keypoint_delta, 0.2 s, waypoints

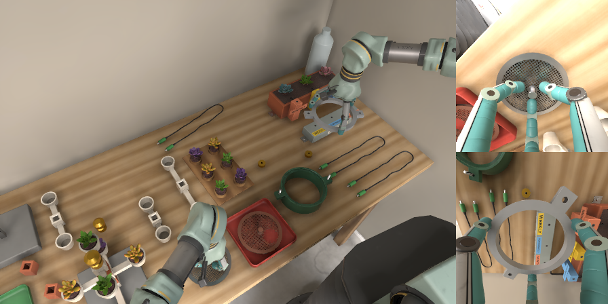R 370 762 738, 0 100 0, -7 0 100, 136, tips 0 -78 147, 65 38 147, -65 38 147. L -23 898 304, 0 100 0, -90 0 -43, 28, tips 0 23 146, 19 -11 146, -19 -11 147. Base. Camera 918, 3 80 60, 100 -3 0

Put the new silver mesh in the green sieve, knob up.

R500500500499499515501499485t503523504i470477503m521489504 L500500500508499505491499497t500495500i496502500m504502500 B500500500
